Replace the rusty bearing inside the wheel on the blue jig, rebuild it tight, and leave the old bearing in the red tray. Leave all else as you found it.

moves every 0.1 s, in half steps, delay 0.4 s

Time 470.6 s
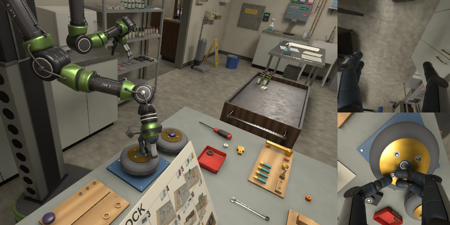C530 R498641410500600500455500589003t500489630i512510631m488510631e405569436 L433612624507599512408501540126t500575645i512426647m488426647e391577546

R498500499500508500500i500496498m500499499
R499500497502548501500
R499502496502596501500m500499499
R501502492501630498500t500503498i500495497m500498499
R499500491499644497500
R497500491499648496500t500504498i500494497
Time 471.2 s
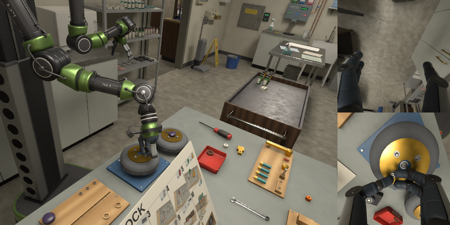C530 R498641410500600500456500590000t500492629i512510631m488507630e405569436 L433612624507599512408501540126t500575645i512426647m488426647e391577546

R494500492502650494500
R492500491503650490500
R490500493505650491500
R487500494507648492500
R487500496511648493500
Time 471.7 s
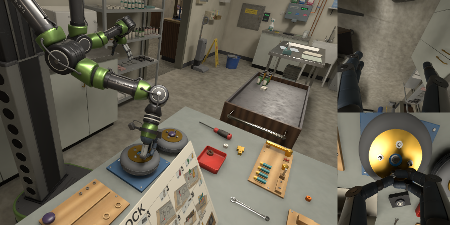C530 R498641409502600500539499592000t500492628i512510631m488505629e421560435 L433612624507599512408501540126t500575645i512426647m488426647e391577546

R488500498512648495500
R490500499513650498500t500504498i500493496m500499499
R489500501515650500500
R491500503514650502500
R492500504513650504500
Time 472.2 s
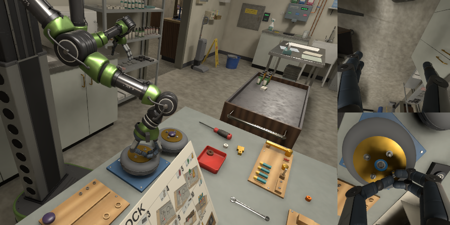C530 R497641408509600497599492508000t500492628i512510631m488505629e432550427 L433612624507599512408501540126t500575645i512426647m488426647e391577546

R494500506511650506500
R494500506509650505500
R496500507507650504500
R498500508506650502500
R499500508504650499500
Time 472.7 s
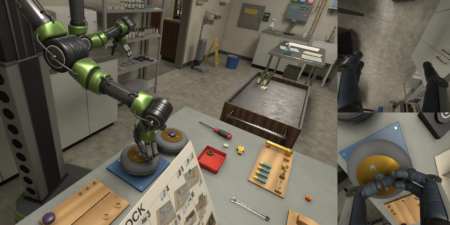C530 R496641408505600497552495415000t500492628i512510631m488504628e425554421 L433612624507599512408501540126t500575645i512426647m488426647e390577546

R500500506503650499500
R502500507501648498500
R503500505499640496500
R505500504497630495500
R506500502497602495500
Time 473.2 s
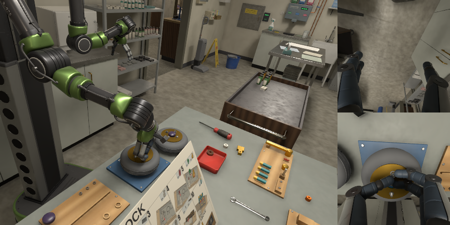C530 R495641409498600499448498415000t500492628i512510631m488504628e408567425 L433612624507599512408501540126t500575645i512426647m488426647e391577546

R504500501499562496500
hold
hold
R499500497
hold
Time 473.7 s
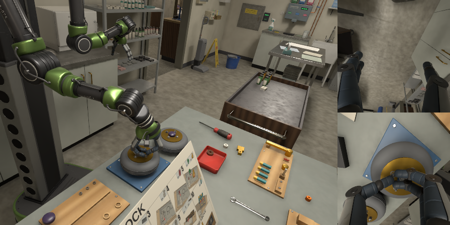C530 R496641411498600500400498497000t500492628i512510631m488504628e397572433 L433612624507599512408501540126t500575645i512426647m488426647e391577546

Rt500503499i500494497
R498500499500496500500t500501500i500498499
R496498499500486500500t500499500i500501500m500501500
R494498498500454500500t500498500i500502500m500502500
R492494498500418500500t500496500i500504500m500504500
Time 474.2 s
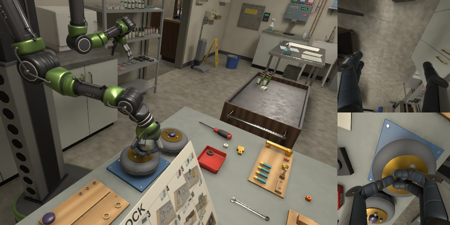C530 R496641411500600500400500509000t500492628i512510631m488504628e396572434 L433612624507599512408501540126t500575645i512426647m488426647e391577546

R492492498500388500500t500495500i500505500m500505500
R495492496501370498500t500491501i500506500m500510502
R496494494501362498500t500493501m500509502
R498494493501360498500t500496501
R499496491501360498500i500501499m500504501
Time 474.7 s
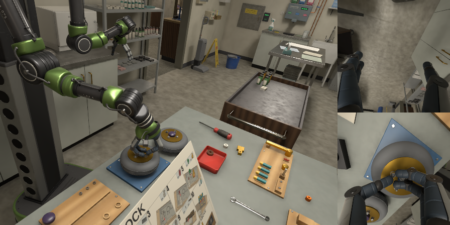C530 R496641411499600500401499487001t500490628i512512631m488506628e397572432 L433612624507599512408501540126t500575645i512426647m488426647e391577546

R500496494499360497500i500500499
R500498494499360496500
R500498494497360495500
R500496494495360496500
R501496496493362496500
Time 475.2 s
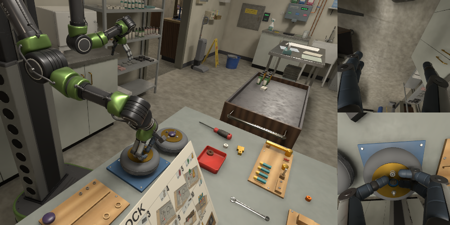C530 R495640409500600499457499410017t500482629i512517631m488516630e408566425 L433612623507599512408501540126t500575645i512426647m488426647e391577546

R503496499492362498500
R503496499492362499500
R504496501491360501500
R504496501491360503500
R503498503492360506500
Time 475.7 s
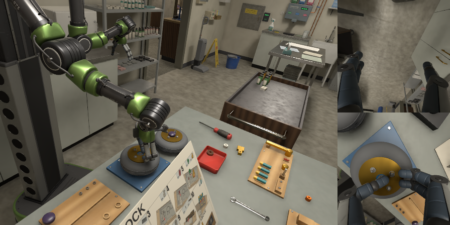C530 R496640408505600498555495417017t500482629i512517630m488517630e425554421 L433612623507599512408501540126t500575645i512426647m488426647e391577546

R503496503492362506500
R503498503494362506500
R501498504496360507500
R501498504496360507500
R498498506496360507500
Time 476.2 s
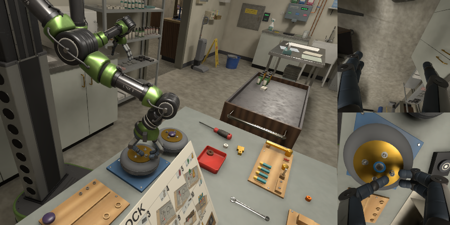C530 R497640408507600499600493505017t500482629i512517630m488517630e433548426 L433612624507599512408501540126t500575645i512426647m488426647e390577546

R498500506496360505500
R494502506497362503500
R494504506497362501500
R492506506498362499500
R495506503498394499500
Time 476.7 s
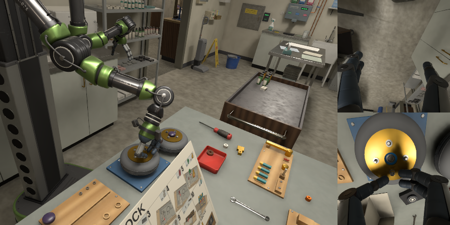C530 R498640409502600501547498588017t500482629i512517630m488517630e423558434 L433612624507599512408501540126t500575645i512426647m488426647e390577546

R496502499499438497500
R499500497
hold
hold
hold
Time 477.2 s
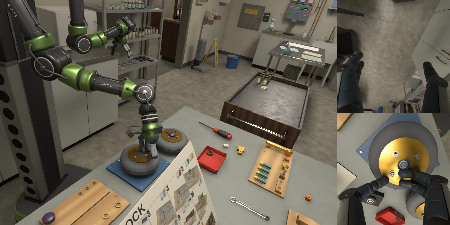C530 R498641410499600500452499588017t500482629i512517630m488517630e405569436 L433612624507599512408501540126t500575645i512426647m488426647e391577546

hold
hold
R496498501
hold
hold
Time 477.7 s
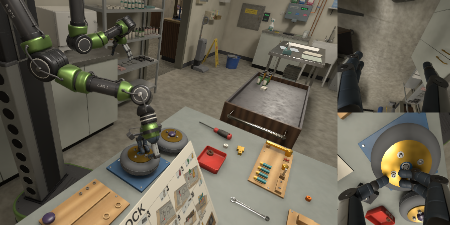C530 R498641410500600500443500582017t500482629i512517630m488517630e403570436 L433612624507599512408501540126t500575645i512426647m488426647e391577546

hold
Rt500505500i500495500m500495500
hold
Rt500505500i500495500
Rt500505500i500495500m500495500
Rt500505500i500495500m500495500
Rt500505500i500495500
R496500499t500499500i500498500m500495500
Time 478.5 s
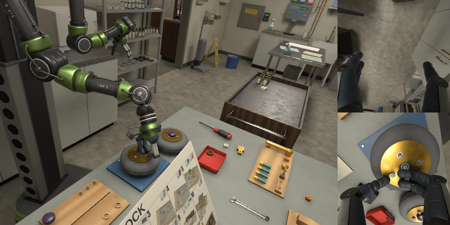C530 R497641410500600500443500582011t500485630i512514631m488514630e403570436 L433612624507599512408501540126t500575645i512426647m488426647e391577546

Rt500501499i500499499m500498500
Rt500503498i500497498m500499499
Rt500505497
R498500499500514500500m500500499
R499500497501554503500
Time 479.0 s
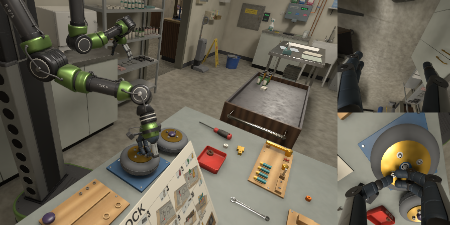C530 R497641410500600500443500582001t500490630i512510631m488508630e403570436 L433612624507599512408501540126t500575645i512426647m488426647e391577546

R499500496502598501500t500503499i500496498m500499500
R500500494500628500500
R498500493498638499500
R498500493499640497500t500505498i500495497m500499499
R496500492499640496500
